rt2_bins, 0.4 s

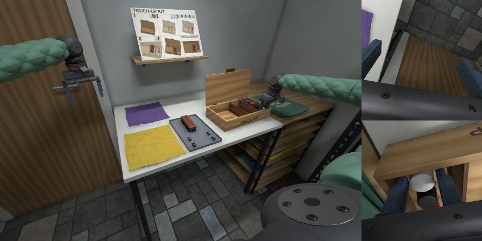R 529 -1002 58, 21 -4 -98, 16 99 0, 40. L 903 -66 247, 0 0 -100, 0 100 0, 110. Base. Head -35 32. Camera 134 -59 522, 69 -48 -54, -57 -82 0

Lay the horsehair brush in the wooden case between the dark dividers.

0 131 139 175 128 130 128 152 128 128 128 128 128 128 0 128 128 128 128 128
